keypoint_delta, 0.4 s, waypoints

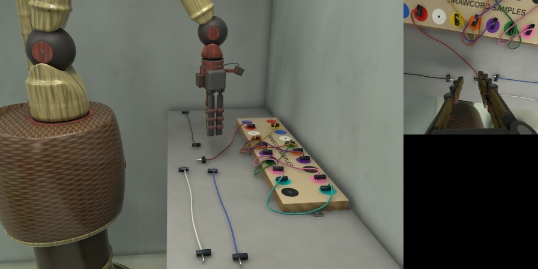R 32 370 985, 1 100 2, 28 1 -96, 40. Base. Camera 475, 0 37 93, 100 0 0

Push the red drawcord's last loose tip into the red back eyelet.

R478530470506500500494499498 B500500500
